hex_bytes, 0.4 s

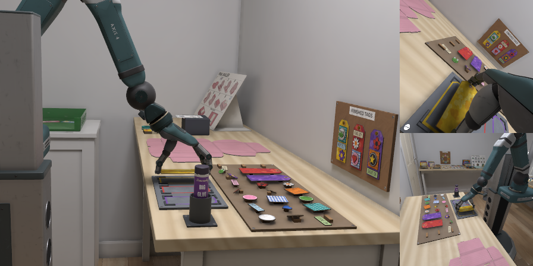R -33 312 1187, 2 100 0, 99 -2 15, 96, tips 14 -20 118, 21 113 121, 5 113 122. Base. Camera 343, 1 17 99, 100 -4 0

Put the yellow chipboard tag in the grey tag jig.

8008008008008008000008097F380180080080080080080080C8007FF
